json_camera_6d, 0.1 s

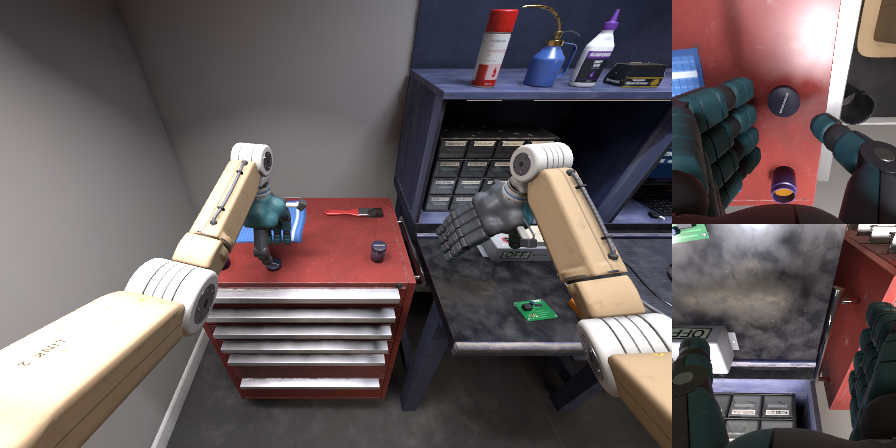R 389 48 714, 1 62 79, -100 0 0, 156, tips 0 -96 181, 43 93 184, 14 93 184, -14 93 184, -43 93 184. L -190 66 762, -1 79 61, 0 61 -79, 57, tips 0 43 180, 43 -40 183, 14 -40 183, -14 -40 183, -43 -40 183. Camera 594, 0 -79 -61
{"right": {"position": [0.389, 0.048, 0.714], "rotation": [0.000, 0.786, -0.618, -1.000, 0.004, 0.005], "gripper": 0.156, "thumb": [0.000, -0.096, 0.181], "index": [0.043, 0.093, 0.184], "middle": [0.014, 0.093, 0.184], "ring": [-0.014, 0.093, 0.184], "little": [-0.043, 0.093, 0.184]}, "left": {"position": [-0.190, 0.066, 0.762], "rotation": [1.000, 0.004, 0.005, 0.001, 0.608, -0.794], "gripper": 0.057, "thumb": [0.000, 0.043, 0.180], "index": [0.043, -0.040, 0.183], "middle": [0.014, -0.040, 0.183], "ring": [-0.014, -0.040, 0.183], "little": [-0.043, -0.040, 0.183]}}

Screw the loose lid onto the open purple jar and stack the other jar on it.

{"right": {"position": [0.389, 0.048, 0.714], "rotation": [0.000, 0.786, -0.618, -1.000, 0.004, 0.005], "gripper": 0.156, "thumb": [0.000, -0.096, 0.181], "index": [0.043, 0.093, 0.184], "middle": [0.014, 0.093, 0.184], "ring": [-0.014, 0.093, 0.184], "little": [-0.043, 0.093, 0.184]}, "left": {"position": [-0.189, 0.069, 0.765], "rotation": [1.000, -0.001, 0.005, 0.004, 0.611, -0.791], "gripper": 0.058, "thumb": [0.000, 0.044, 0.180], "index": [0.043, -0.040, 0.183], "middle": [0.014, -0.040, 0.183], "ring": [-0.014, -0.040, 0.183], "little": [-0.043, -0.040, 0.183]}}
